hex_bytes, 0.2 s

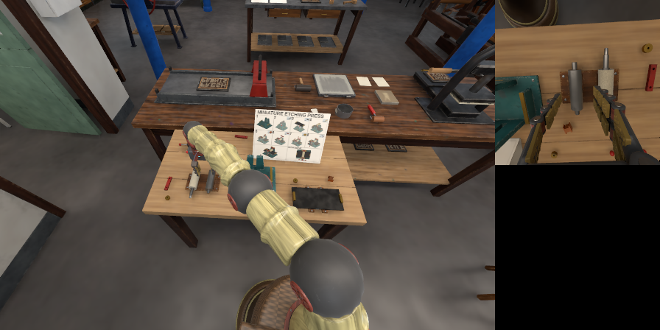R -211 810 562, 0 100 0, -100 0 6, 64. Base. Head 13 53. Camera 949, 0 80 60, 100 0 0

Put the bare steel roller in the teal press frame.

7F88008CC800800800844800800800800800
